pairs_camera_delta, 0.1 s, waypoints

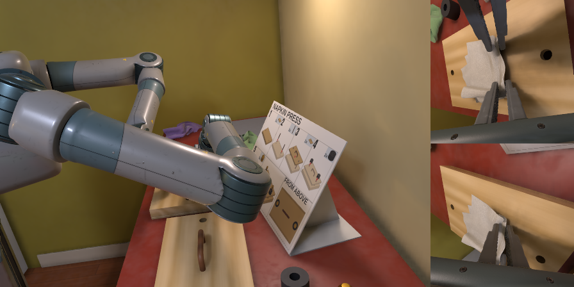R -51 112 1120, -22 61 76, 11 79 -60, 15. L -141 126 1120, 30 55 78, 11 79 -60, 16. Base. Camera 565, -14 -92 -36

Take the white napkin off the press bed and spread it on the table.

R: position x=+1 y=-1 z=-5 rotation rx=-0.6 ry=+0.1 rz=+0.0 grip=+3 | L: position x=+1 y=-1 z=-5 rotation rx=+0.4 ry=+0.0 rz=-0.1
